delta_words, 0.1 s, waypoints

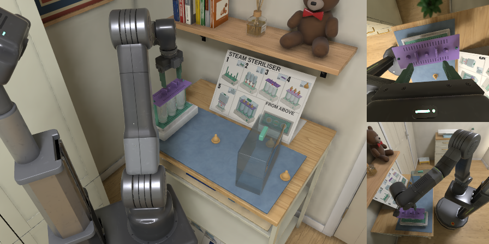R -88 687 1072, 0 100 0, 71 0 70, 77. Base. Camera 1698, -4 65 76, 100 6 0

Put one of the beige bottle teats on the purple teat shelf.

R right 21 down 3 near 13 cw 7 close 18 B500500500
